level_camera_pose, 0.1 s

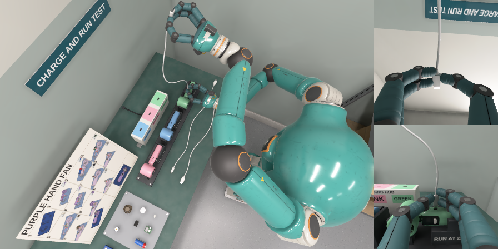R 18 899 518, -88 -3 47, 47 -8 88, 3, tips 0 -10 145, 12 9 147, -12 10 147. L -42 416 476, -86 -30 42, -44 1 -90, 8, tips 0 16 129, 12 -7 130, -12 -11 131. Base. Camera 1012, 1 94 35, 100 -1 0
R505725379412497547547492588003t500500500i500500500m500500500 L489604369414470542456501410008t500500500i500500500m500500500 B500500500

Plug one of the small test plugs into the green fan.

R505726379412498547547492588000t500528483i500477488m500475487 L489604369414470542456501410000t500491495i500506496m500509496
